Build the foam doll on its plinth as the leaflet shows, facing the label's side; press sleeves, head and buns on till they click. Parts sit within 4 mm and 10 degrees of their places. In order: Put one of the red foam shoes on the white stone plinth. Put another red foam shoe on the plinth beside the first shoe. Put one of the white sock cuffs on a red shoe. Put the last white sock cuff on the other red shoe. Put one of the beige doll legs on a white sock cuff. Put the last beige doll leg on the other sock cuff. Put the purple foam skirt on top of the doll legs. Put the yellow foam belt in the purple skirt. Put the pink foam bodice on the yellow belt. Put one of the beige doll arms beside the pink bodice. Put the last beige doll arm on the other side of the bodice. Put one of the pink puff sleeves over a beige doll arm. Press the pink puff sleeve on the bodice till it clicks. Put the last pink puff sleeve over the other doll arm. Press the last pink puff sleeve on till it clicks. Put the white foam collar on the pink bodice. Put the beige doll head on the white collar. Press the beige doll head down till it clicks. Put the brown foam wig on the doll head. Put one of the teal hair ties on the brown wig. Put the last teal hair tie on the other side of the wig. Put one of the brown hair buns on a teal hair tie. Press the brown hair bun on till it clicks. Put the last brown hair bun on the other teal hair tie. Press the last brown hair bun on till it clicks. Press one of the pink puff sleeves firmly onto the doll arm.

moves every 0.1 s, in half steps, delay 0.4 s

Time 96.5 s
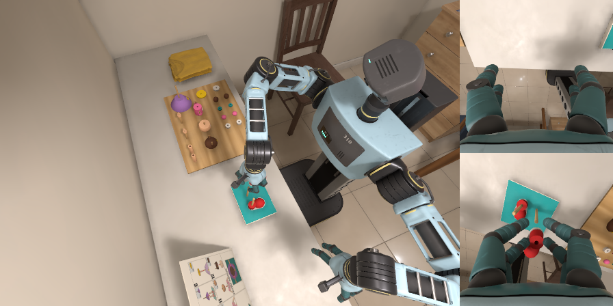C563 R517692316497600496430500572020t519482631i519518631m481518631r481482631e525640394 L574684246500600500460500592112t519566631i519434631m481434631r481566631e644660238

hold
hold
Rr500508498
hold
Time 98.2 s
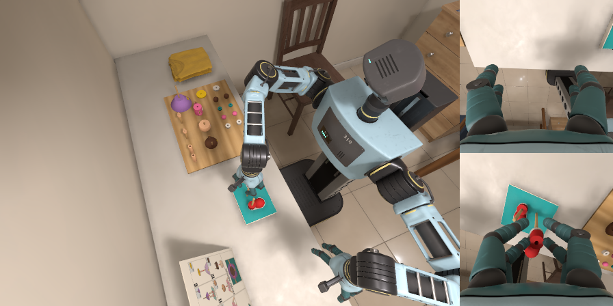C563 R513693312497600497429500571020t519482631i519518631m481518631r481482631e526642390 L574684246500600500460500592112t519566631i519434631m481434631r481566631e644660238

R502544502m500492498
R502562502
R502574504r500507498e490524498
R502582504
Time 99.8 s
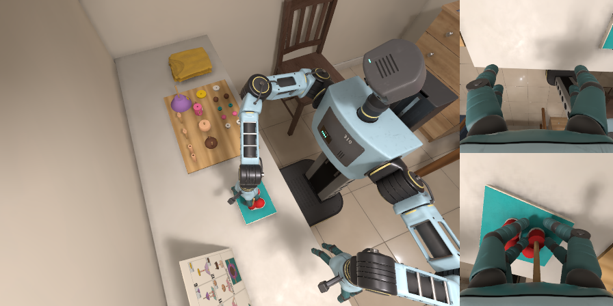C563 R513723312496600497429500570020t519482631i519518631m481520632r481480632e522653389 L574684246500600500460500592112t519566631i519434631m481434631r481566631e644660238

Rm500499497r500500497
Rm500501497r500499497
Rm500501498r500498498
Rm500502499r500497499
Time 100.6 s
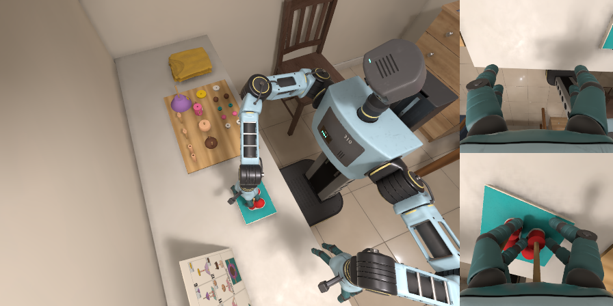C563 R513723312496600497429500570039t519472631i519527631m481522629r481478629e522653389 L574684246500600500460500592112t519566631i519434631m481434631r481566631e644660238

R500410502
R502384504
R500368506
R493378526
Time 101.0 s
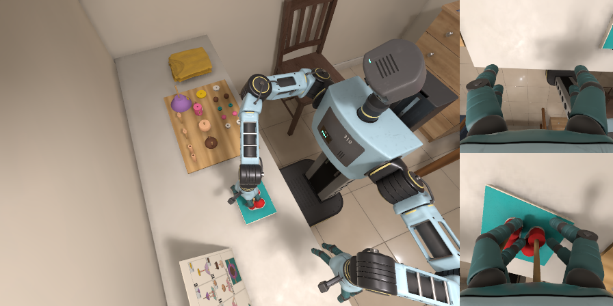C563 R513721312496600497429500570040t519472631i519528631m481526630r481473630e522652389 L574684246500600500460500592112t519566631i519434631m481434631r481566631e644660238

R478406559e503458550
R465444595500498500500
R459478619500494500500
R458502631500488500500
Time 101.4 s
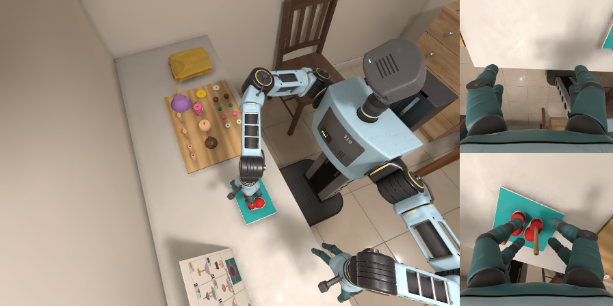C563 R513701313496600496429500571040t519472631i519528631m481528631r481472631e524645391 L574684246500600500460500592112t519566631i519434631m481434631r481566631e644660238

R462516637498480502500
R468526637496472504500t500501500r500501500
R474530637496466504500
R478534637494462504500e516532639
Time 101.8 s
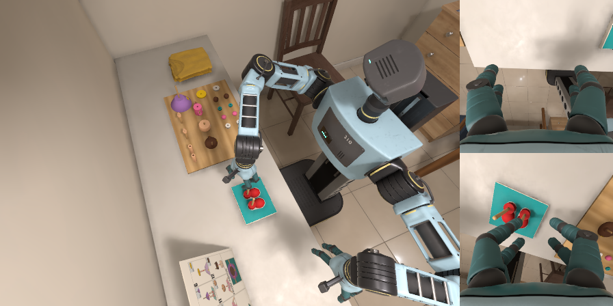C563 R508695326496600495428500569040t519472631i519528631m481528631r481472631e522641407 L574684246500600500460500592112t519566631i519434631m481434631r481566631e643660238

R480536637494460504500
R482536640492458504500i500499500m500499500
R482538640492458504500
R482538640492458504500
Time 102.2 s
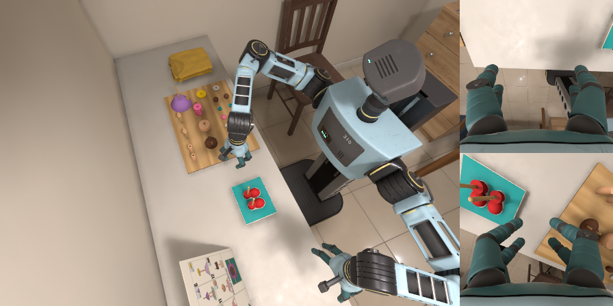C563 R502698347494600492418500558039t519472631i519528631m481528631r481472631e522646429 L574684246500600500460500592112t519566631i519434631m481434631r481566631e644660238

R480540637494460504500
R482546632494464502500t500501500r500501500
R483556622494468502500
R485568608496476500500
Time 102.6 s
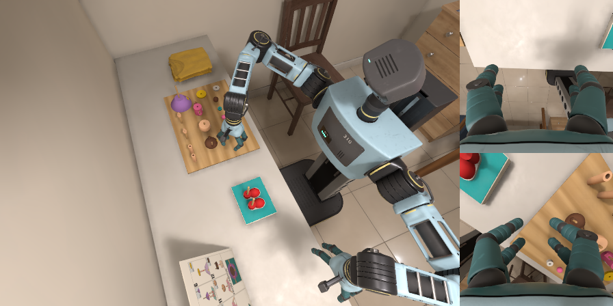C563 R499703368494599486408500538039t519473631i519527631m481527631r481473631e529654451 L574684246500600500460500592112t519566631i519434631m481434631r481566631e644660238

R487578592498484500500
R490578572
R493566552
R495546532
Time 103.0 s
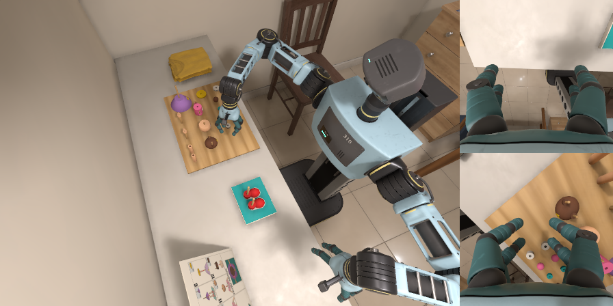C563 R496711388496598480402500519038t519473631i519527631m481527631r481473631e540663465 L574684246500600500460500592112t519566631i519434631m481434631r481566631e644660238

R499526518
hold
hold
hold
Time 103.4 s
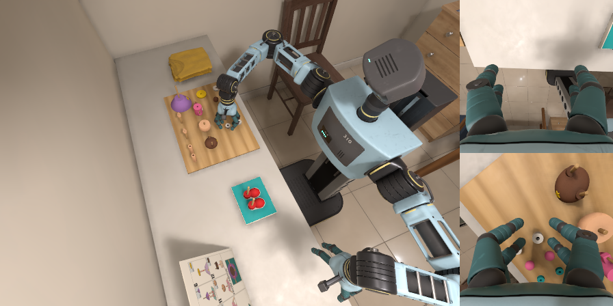C563 R494723400498598479401501514037t519473631i519527631m481527631r481473631e545668470 L574684246500600500460500592112t519566631i519434631m481434631r481566631e643660238

hold
hold
hold
R502498498
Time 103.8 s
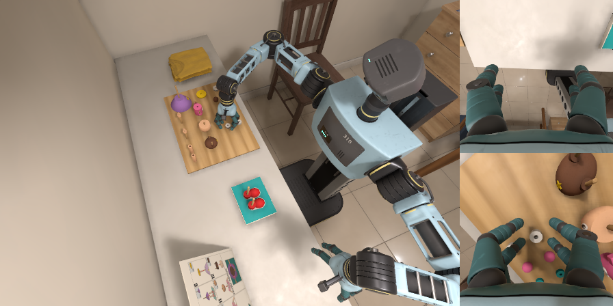C563 R494725401497598480401500514037t519473631i519527631m481527631r481473631e545668470 L574684246500600500460500592112t519566631i519434631m481434631r481566631e643660238

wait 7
R502510500500498502500
R502520500
R502528500
R502528500
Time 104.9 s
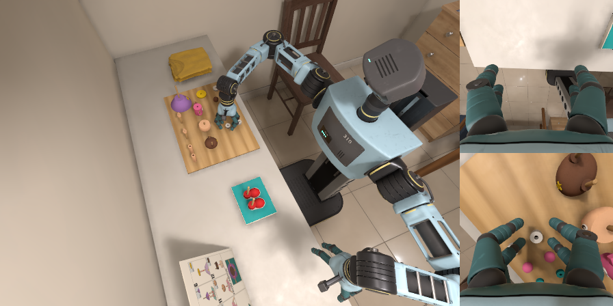C563 R494725401497598480401500514037t519473631i519527631m481527631r481473631e545668470 L574684246500600500460500592112t519566631i519434631m481434631r481566631e643660238

hold
R502510502
hold
Rt500505500i500494500m500495500r500505500
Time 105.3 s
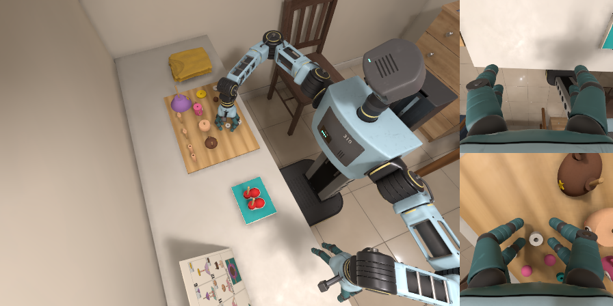C563 R494728401497598480401500513037t519473631i519527631m481527631r481473631e545668470 L574684246500600500460500592112t519566631i519434631m481434631r481566631e643660238

R502500500m500490500
Rt500505500m500496500r500505500
Rt500505500i500494500m500496500r500505500
Rt500504500m500497500r500505500
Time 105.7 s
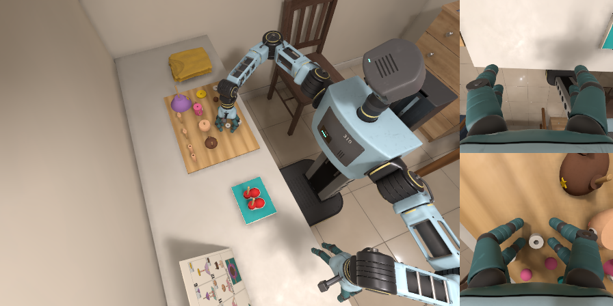C563 R494730401497598480401500513033t519476631i519525631m481525631r481475631e545669470 L574684246500600500460500592112t519566631i519434631m481434631r481566631e643660238

Rt500505499i500491498m500491498r500508498
Rt500502500i500498500m500497500r500502500
Rt500506498i500489496m500490497r500510497
Rt500499500i500502500m500499500r500501500
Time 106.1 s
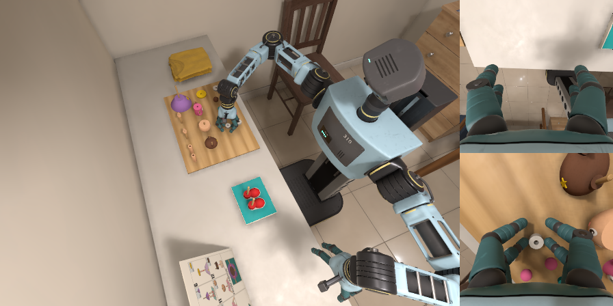C563 R494730401497598480401500513022t519481631i519519631m481520631r481480631e545669470 L574684246500600500460500592112t519566631i519434631m481434631r481566631e643660238

hold
Rt500497501r500501500
Ri500503501m500499500
Rr500502500
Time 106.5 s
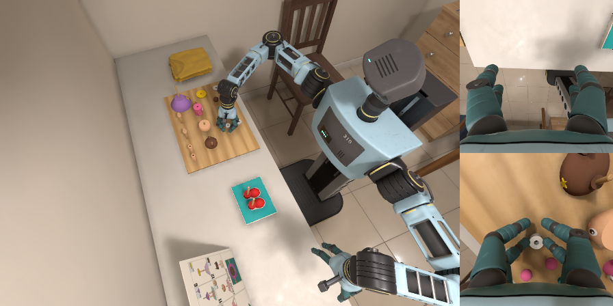C563 R494730401497598480401500513010t519485630i519512629m481518631r481482631e545669470 L574684246500600500460500592112t519566631i519434631m481434631r481566631e643660238

Rm500498500
Rr500503500
hold
R502490502
R502472500r500503499
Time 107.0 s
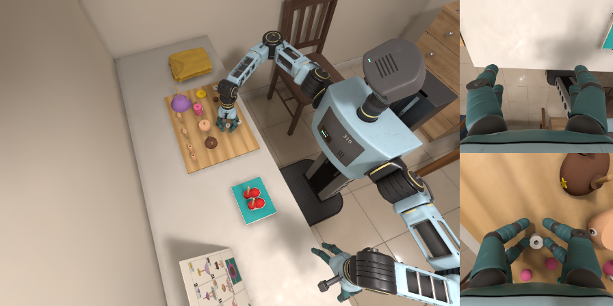C563 R494730401497598480401500513019t519482631i519517631m481519631r481481631e545669470 L574684246500600500460500592112t519566631i519434631m481434631r481566631e643660238

R504448490500498500500m500497499
R507422474500496500500
R514414446500490500500e469470473
R520420419500482500500r500503499e453458459
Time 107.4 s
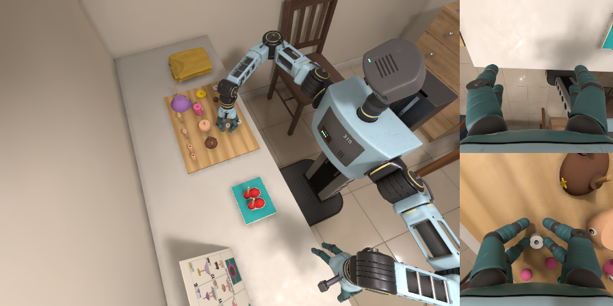C563 R494729401497598480401500513019t519482631i519517631m481519632r481482632e545669470 L574684246500600500460500592112t519566631i519434631m481434631r481566631e643660238

R527434395500476500500m500497499
R529444381500474500500m500496499
R532450375500474500500
R532452371500474500500
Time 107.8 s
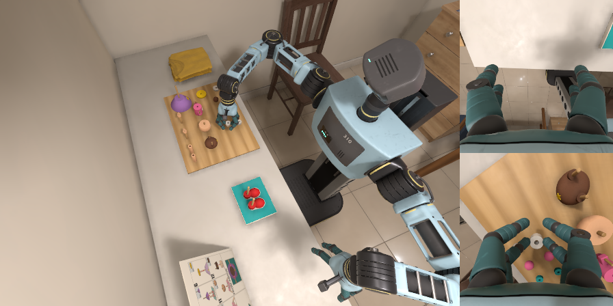C563 R495716394497598479400499509019t519482631i519517631m481518631r481482631e542665467 L574684246500600500460500592112t519566631i519434631m481434631r481566631e643660238

R534454371498472500500
R534454371498472500500e447456394
R534454371498472498500r500503498e455458393
R534454371498472500500e463458387
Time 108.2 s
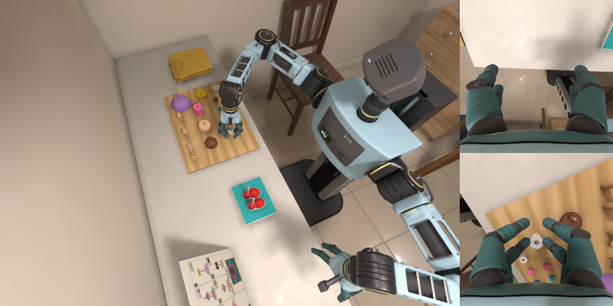C563 R500708375500598480400499495019t519482631i519517631m481518631r481482631e531657455 L574684246500600500460500592112t519566631i519434631m481434631r481566631e643660238

R534454371498474500500e469464383
R534458373498474500500m500496499r500504499e477470381
R536464373498476500500e485476382
R538472375496480500500e493480382
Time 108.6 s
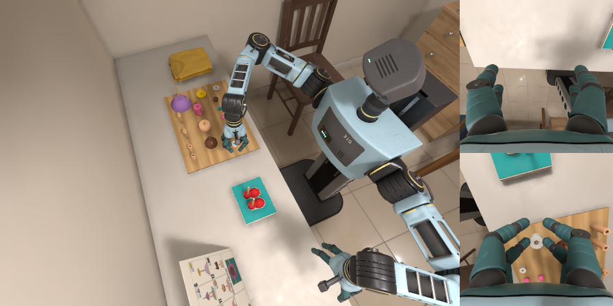C563 R505701354504598481402500479019t519482631i519517631m481518631r481482631e523650438 L574684246500600500460500592112t519566631i519434631m481434631r481566631e644660238

R540480377496486500500
R541488381496490500500
R543496385498494502500
R543502391498496502500
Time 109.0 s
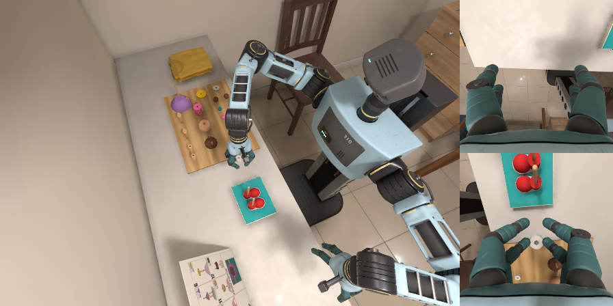C563 R510695334507598482406500467019t519482631i519517631m481518631r481482631e520646419 L574684246500600500460500592112t519566631i519434631m481434631r481566631e644660238

R541506405
R532506427
R521506451r500504500
hold
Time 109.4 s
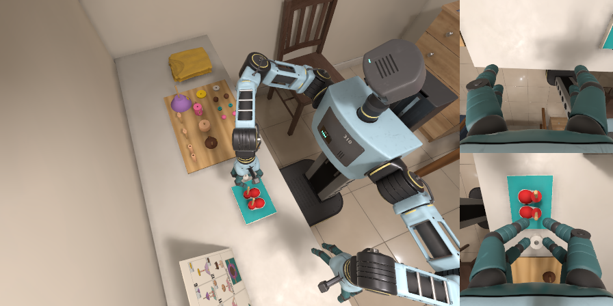C563 R516693315508598482407500462019t519482631i519517631m481518631r481482631e522644401 L574684246500600500460500592112t519566631i519434631m481434631r481566631e644660238

hold
hold
hold
hold
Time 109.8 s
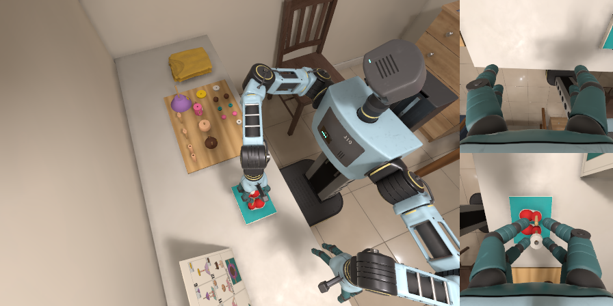C563 R520694305507598482408500462019t519482631i519517631m481518631r481482631e524645391 L574684246500600500460500592112t519566631i519434631m481434631r481566631e644660238

Rr500504498
hold
hold
hold
R502498504
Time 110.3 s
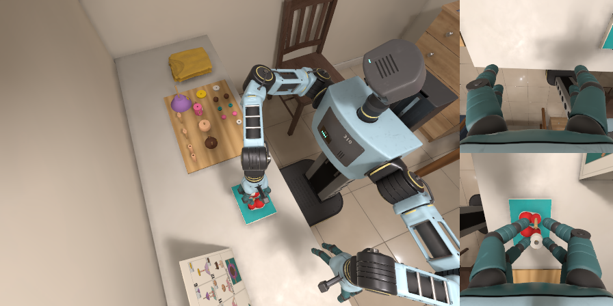C563 R520695304507598481408499462019t519482631i519517631m481518631r481482632e524645391 L574684246500600500460500592112t519566631i519434631m481434631r481566631e644660238

hold
hold
hold
R500500504
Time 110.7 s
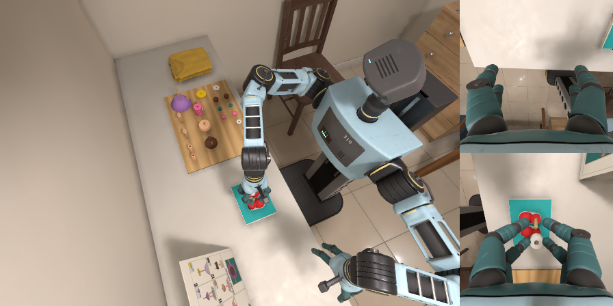C563 R520695304507598481408499462019t519482631i519517631m481518631r481483631e524645391 L574684246500600500460500592112t519566631i519434631m481434631r481566631e644660238

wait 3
R506502492m500496498
R510504484500500498500
R513506478
R513506478m500496499
R510510484
R506514492
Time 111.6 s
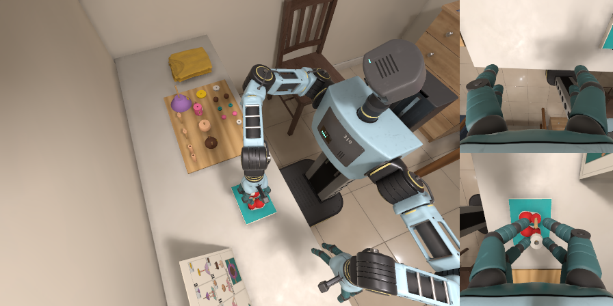C563 R521695304507598481408500462019t519482631i519517631m481518631r481483631e524646390 L574684246500600500460500592112t519566631i519434631m481434631r481566631e644660238

R502520500
R502524502r500503499
R500534504
R502546502
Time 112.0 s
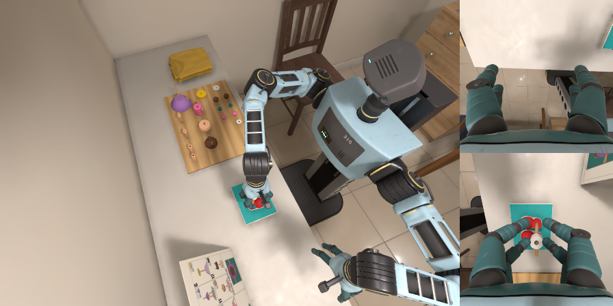C563 R522696300508598481408500462019t519482631i519517631m481518631r481483631e525647387 L574684246500600500460500592112t519566631i519434631m481434631r481566631e644660238

R502562504e494518500
R502574504e492526498
R500580504
R500576504
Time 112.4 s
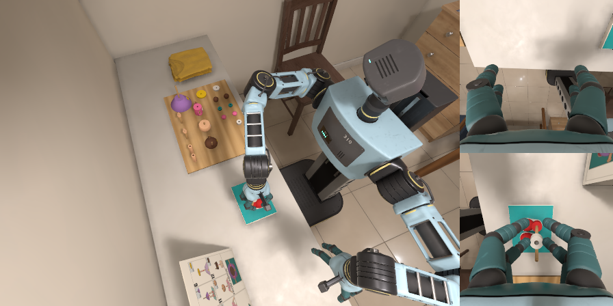C563 R522701300508598481408500462019t519482631i519517631m481518631r481482631e524649387 L574684246500600500460500592112t519566631i519434631m481434631r481566631e644660238

R502562504
R502544502
hold
R502512502m500496499
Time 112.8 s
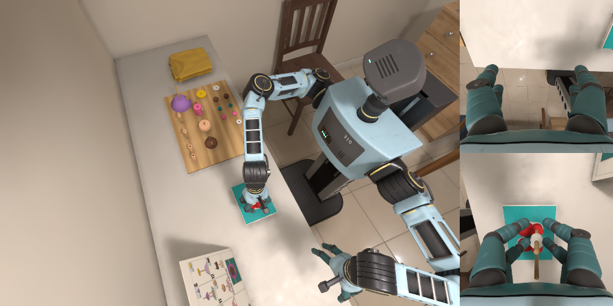C563 R522712300508598481408501462019t519482631i519517631m481518631r481482631e523653387 L574684246500600500460500592112t519566631i519434631m481434631r481566631e644660238

hold
hold
Rm500495499
hold
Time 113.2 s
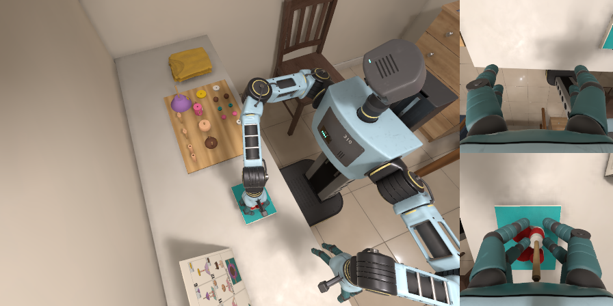C563 R522720300508598481408500462019t519482631i519517631m481518631r481482631e523656387 L574684246500600500460500592112t519566631i519434631m481434631r481566631e644660238

R500498504r500505499
Rm500495499
Rt500492500i500509500m500505500r500495500
Rm500506499r500494499
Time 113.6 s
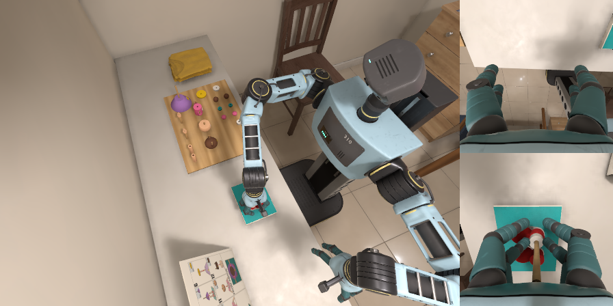C563 R523720300508598481408500462019t519482631i519517631m481518631r481482631e523656387 L574684246500600500460500592112t519566631i519434631m481434631r481566631e644660238

Rt500493500m500507499r500493499
Rm500505500r500495500
hold
hold
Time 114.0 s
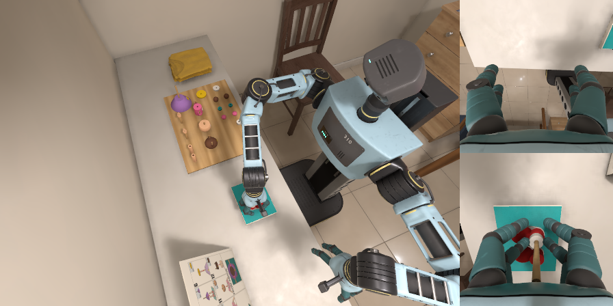C563 R522720300508598481408500462029t519477631i519523631m481521631r481479631e523656387 L574684246500600500460500592112t519566631i519434631m481434631r481566631e644660238

R502488502
R502470502
R493454522
R480446553
R465450589
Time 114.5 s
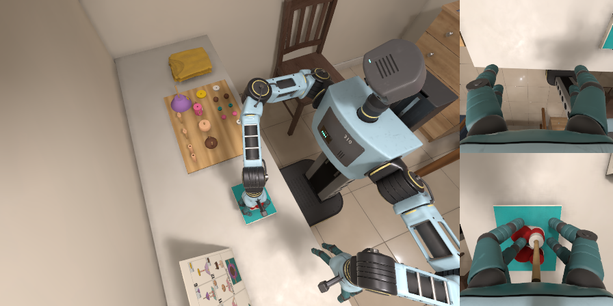C563 R522720300508598481408500462036t519474631i519526631m481525631r481474631e523656387 L574684246500600500460500592112t519566631i519434631m481434631r481566631e644660238

R455462615e477480607
R448472629e481486617
R448478637e488490624
R454482641502506500500e496494628
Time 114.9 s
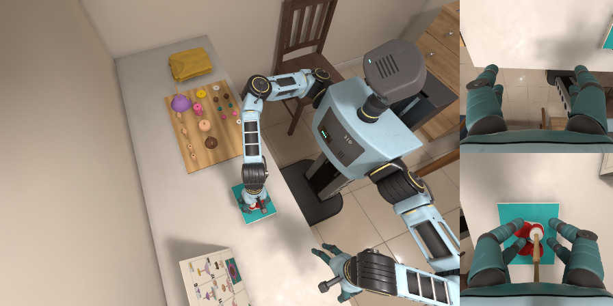C563 R520712306508598481407500462036t519474631i519526631m481525631r481474631e521652393 L574684246500600500460500592112t519566631i519434631m481434631r481566631e644660238

R466490645502514500500e506500634
R480496647502522498500e516504637
R490502650502528498500e528510639
R494504650502532498500m500501500e538516637
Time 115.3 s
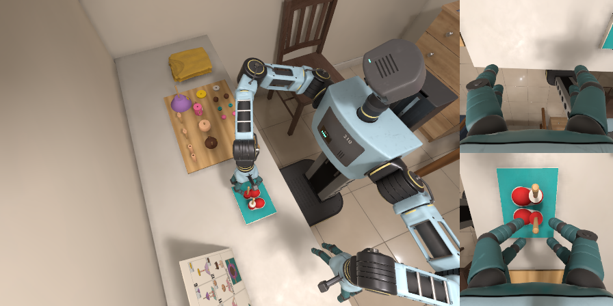C563 R512708327507598480407499463036t519474631i519526631m481526631r481474631e518650413 L574684246500600500460500592112t519566631i519434631m481434631r481566631e644660238

R498506650502534498500e550524637
R498506650502534498500e560530632
R500506650502534498500
R500506650502534498500
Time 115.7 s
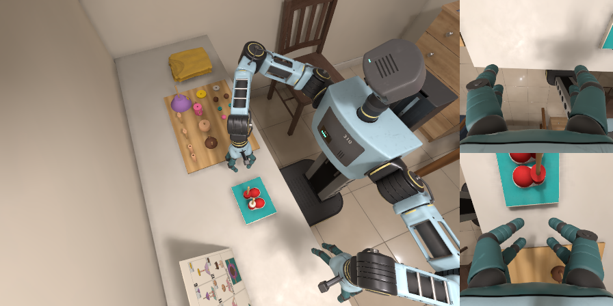C563 R509708347505598479404499473036t519474631i519526631m481526631r481474631e522651436 L574684246500600500460500592112t519566631i519434631m481434631r481566631e644660238

R500508650502534500500
R500518644502532500500
R500530636502528500500
R501548622502522498500
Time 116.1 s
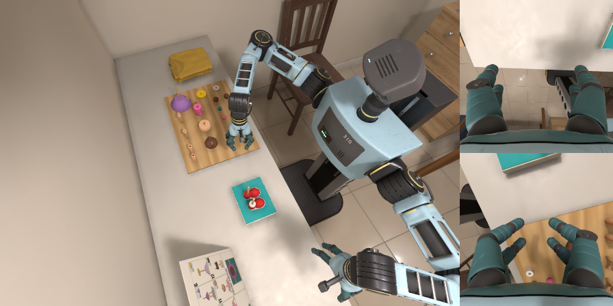C563 R508709370501598478400500492036t519474631i519526631m481526631r481474631e533657457 L574684246500600500460500592112t519566631i519434631m481434631r481566631e644660238

R501568604502516498500
R502574582
R502566558
R503548536
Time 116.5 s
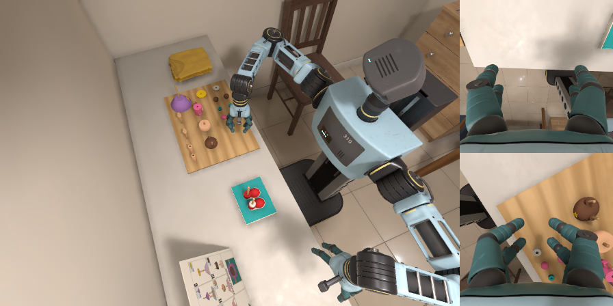C563 R508712392497598478400499508036t519474631i519526631m481526631r481474631e548667472 L574684246500600500460500592112t519566631i519434631m481434631r481566631e644660238

R503526520
hold
hold
hold
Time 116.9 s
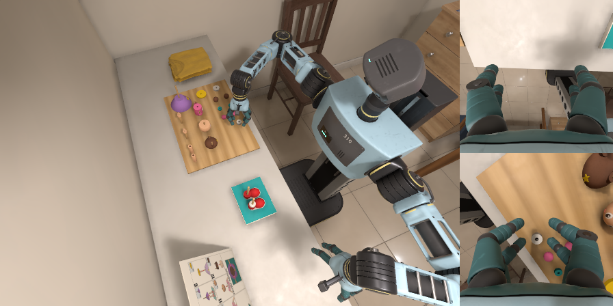C563 R508722405497598478401500513036t519474631i519526631m481526631r481474631e557673477 L574684246500600500460500592112t519566631i519434631m481434631r481566631e643660238

hold
hold
hold
R502500498
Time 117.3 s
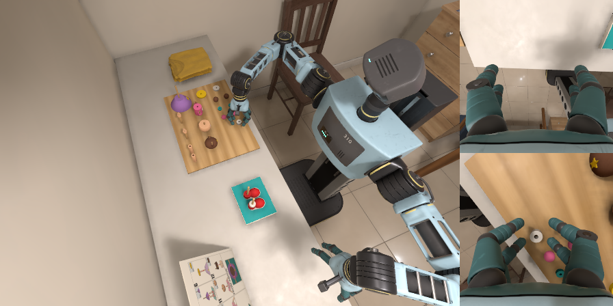C563 R508725407497598479401500514036t519474631i519526631m481526631r481474631e558673477 L574684246500600500460500592112t519566631i519434631m481434631r481566631e643660238

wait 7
R500510500
R502520500
R502528500
R502528500
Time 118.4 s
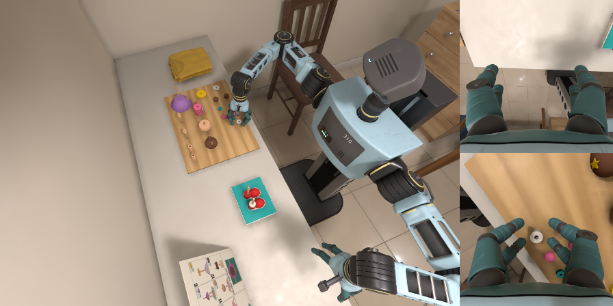C563 R508725406497598479401500514036t519474631i519526631m481526631r481474631e558673477 L574684246500600500460500592112t519566631i519434631m481434631r481566631e643660238

R502520500
hold
hold
Rt500504500i500496500m500495500r500505500
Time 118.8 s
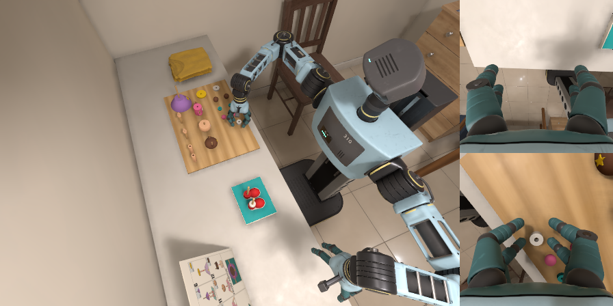C563 R508728406497598479401500514036t519474631i519526631m481526631r481474631e558673477 L574684246500600500460500592112t519566631i519434631m481434631r481566631e643660238

hold
Rt500504500i500496500m500495500r500505500
Rt500504500i500496500m500495500r500505500
Rt500504500i500496500m500495500r500504500
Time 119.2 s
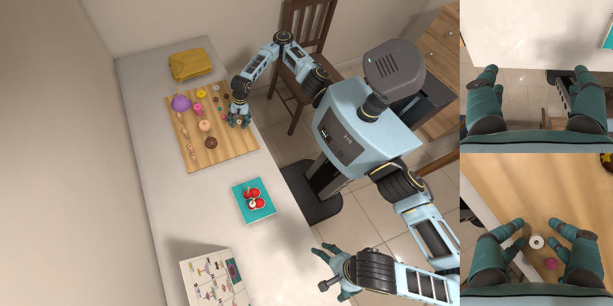C563 R508730406497598479401500514035t519475631i519526631m481526631r481475631e558673477 L574684246500600500460500592112t519566631i519434631m481434631r481566631e643660238

Rt500504500i500496500
Rt500502499i500496499m500495498r500505498
Rt500507497i500487496m500486495r500514495
Rt500513495i500479491m500477490r500523490
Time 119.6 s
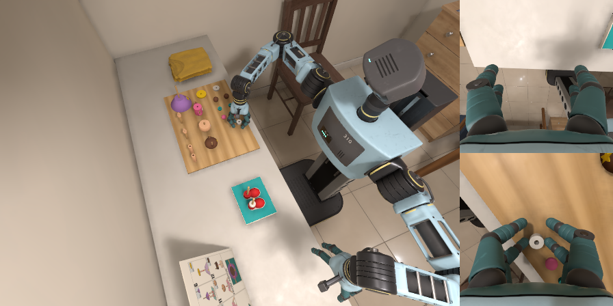C563 R508730406497598479401500514024t519480631i519521631m481520631r481481631e558673477 L574684246500600500460500592112t519566631i519434631m481434631r481566631e643660238

Rt500513495i500479491m500476489r500524489
Rt500507497i500488494m500478490r500522490
Rt500491504i500514506m500502501r500499501
Ri500514506
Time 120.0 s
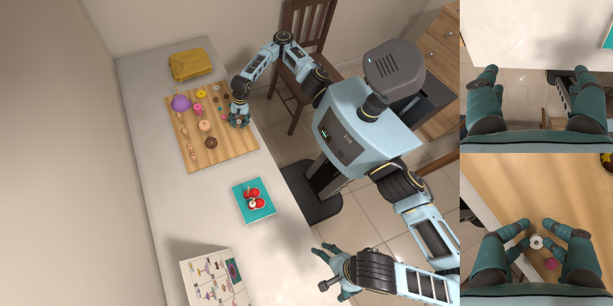C563 R508730406497598479401500514006t519488628i519510628m481517631r481483630e558673477 L574684246500600500460500592112t519566631i519434631m481434631r481566631e643660238

Rr500497502
hold
hold
R500480500r500501499
